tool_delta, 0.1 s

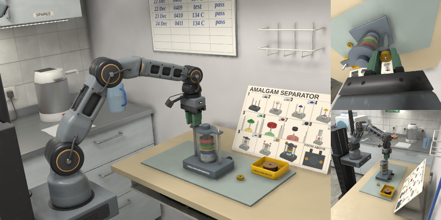R 72 491 1417, 0 100 0, -57 0 82, 27. Base. Camera 690, -3 29 96, 100 9 0

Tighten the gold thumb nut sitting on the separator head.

R501500500500500561490
